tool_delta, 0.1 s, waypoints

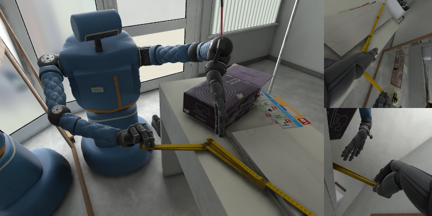R -51 482 488, 46 -4 -89, 14 -98 12, 3, tips 16 35 123, 24 55 124, 6 54 124, -13 40 60. L 91 352 499, -80 41 -44, -60 -63 50, 27, tips 58 -103 74, 33 -140 100, 6 -153 101, -22 -145 97. Camera 1264, -1 57 82, 100 2 0

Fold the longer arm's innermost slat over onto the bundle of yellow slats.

R485529508493505477497t504532485i499485493m500483491r500501498 L500500500500500500499t500500500i500497497m500499499r501501500
